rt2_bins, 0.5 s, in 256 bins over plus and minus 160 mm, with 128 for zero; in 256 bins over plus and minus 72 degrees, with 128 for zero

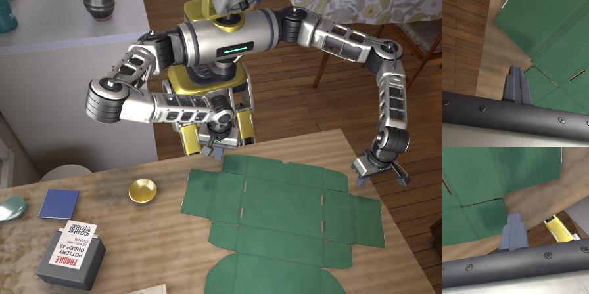R 306 -115 39, 2 3 -100, -52 -85 -3, 0. L 534 256 39, -2 -3 -100, -2 -100 3, 0. Base. Camera 882 -389 952, -53 26 -81, 36 93 6

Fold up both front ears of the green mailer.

0 128 128 106 128 128 130 255 121 127 106 128 128 130 255 128 128 128
